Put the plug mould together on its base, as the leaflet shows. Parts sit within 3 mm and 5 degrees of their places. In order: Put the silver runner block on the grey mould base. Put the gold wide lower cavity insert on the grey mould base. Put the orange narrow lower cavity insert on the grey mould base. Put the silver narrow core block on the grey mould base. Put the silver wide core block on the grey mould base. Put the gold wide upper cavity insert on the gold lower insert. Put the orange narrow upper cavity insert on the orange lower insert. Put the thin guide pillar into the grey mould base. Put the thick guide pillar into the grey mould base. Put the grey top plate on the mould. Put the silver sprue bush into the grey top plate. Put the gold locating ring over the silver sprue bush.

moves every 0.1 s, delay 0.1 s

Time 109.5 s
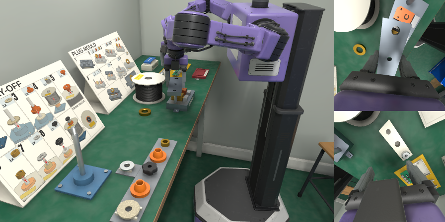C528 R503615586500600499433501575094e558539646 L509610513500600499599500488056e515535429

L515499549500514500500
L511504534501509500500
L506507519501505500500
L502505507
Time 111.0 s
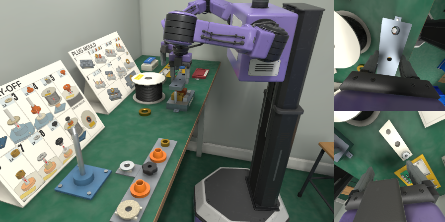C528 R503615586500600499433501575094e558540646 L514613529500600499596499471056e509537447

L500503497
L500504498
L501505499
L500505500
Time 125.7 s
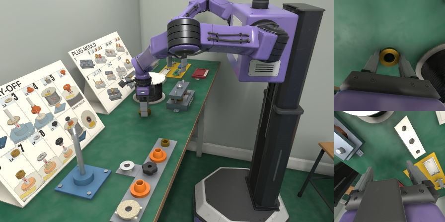C528 R511614577500600499433501575094e556537645 L474637501501600500501500600053e511541437

L501483501
L501473500e504488493
R501500500 L501470499
L501474500
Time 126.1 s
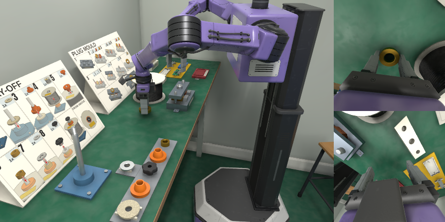C528 R511615577500600499433501575094e556537645 L475633501501600500501500600053e512538436

L501484500
L500491501
hold
hold
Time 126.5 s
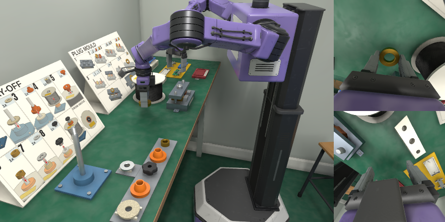C528 R511615577500600499433501575094e556537645 L475626501501600500501500600053e513535435

hold
L500493500500499500500
L501484501500497500500
L506471505500493500500
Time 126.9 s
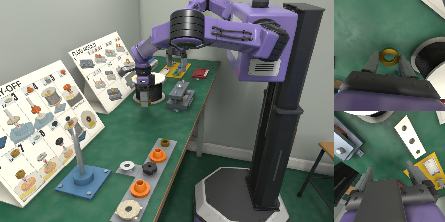C528 R511615577500600499433501575094e556537645 L475625501501600500501500600053e513535435

L514461510500488500500
L527460519500483500500
L539464527500478500500e509468511
L548475534500474500500e507470518
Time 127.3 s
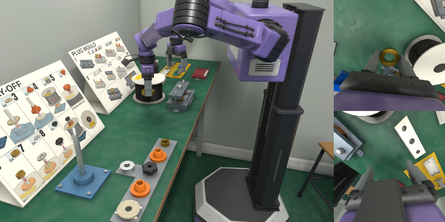C528 R511615577500600499433501575094e556537645 L480613505500600501486499599053e515527435

L553485538500472499500
L556493540500472499500
L557499541500473499500
L553504538500477500500
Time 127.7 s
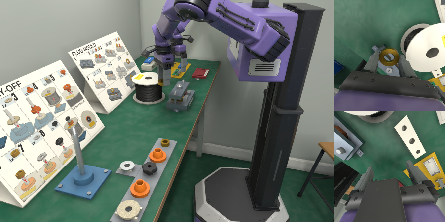C528 R511615577500600499433501575094e556537645 L498608517500600501456499590053e517517443

L547509533500482500500
L532514522501488500500e501496528
L518516512501493500500e498503517
L507512504
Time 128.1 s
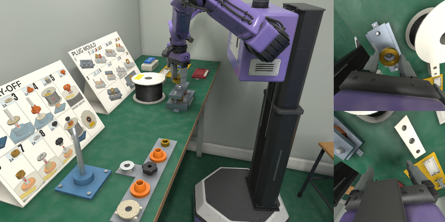C528 R511615578500600499433501575094e556537645 L513611527500600501439499579053e519510456

L502506500
hold
hold
L500502501
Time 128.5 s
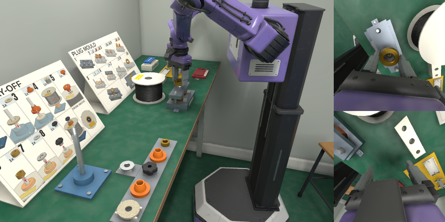C528 R511615577500600499433501575094e556537645 L513613528500600501437499578053e519512458

L500504501
L500507501
L500508500
L500510500
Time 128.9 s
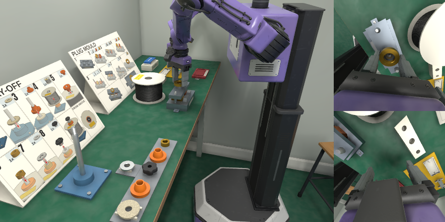C528 R511615577500600499433501575094e556537645 L513615528500600501437499578053e518512459

L500510500
L500510500
L500508500
hold
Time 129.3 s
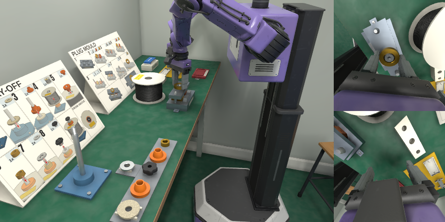C528 R511615577500600499433501575094e556537645 L513619528500600501437499578053e517514460

hold
hold
L500502500500500500514
L500502500500500500509
hold
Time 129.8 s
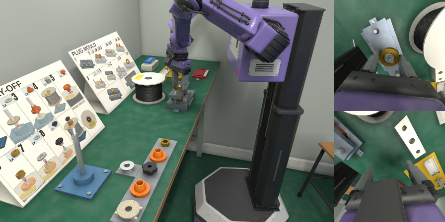C528 R511615577500600499433501575094e556537645 L513619528500600501437499578067e517514460

hold
L500497500
L500492500
L502483497
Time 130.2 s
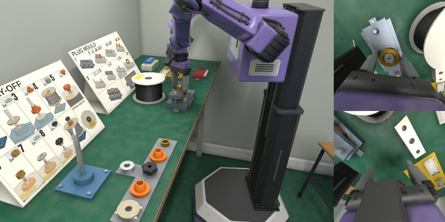C528 R511615577500600499433501575094e556537645 L513619528500600501437499578062e517514461

L505474492
L512468484500499500532
L520464474e518478466
L525464468
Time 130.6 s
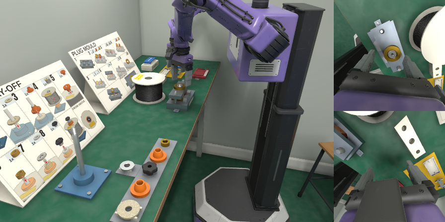C528 R511615577500600499433501575094e556537645 L515611525500600501437499578093e520510456

L525466466
L521472470
L516479478
L510487487
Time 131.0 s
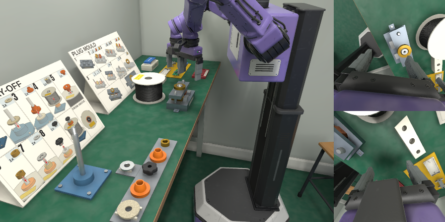C528 R511615577500600499433501575094e556537645 L523600514499600502437498577094e527503443

hold
hold
L500500499
hold
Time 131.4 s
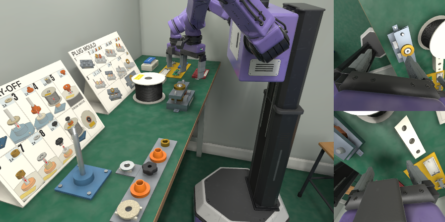C528 R511615577500600499433501575094e556537645 L525597512500600501437499577094e530501439

hold
hold
hold
hold
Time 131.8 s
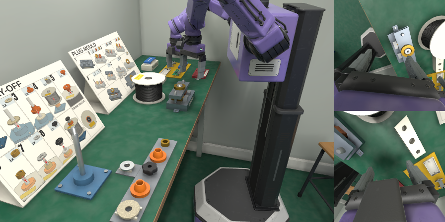C528 R511615577500600499433501575094e556537645 L525597512500600501437499577094e530501439

hold
hold
hold
hold
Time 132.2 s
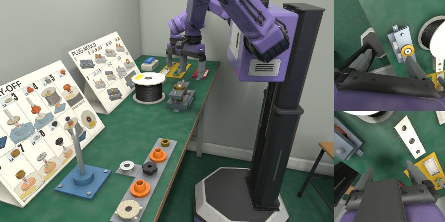C528 R511615577500600499433501575094e556537645 L525597512500600501437499577094e530501439

done
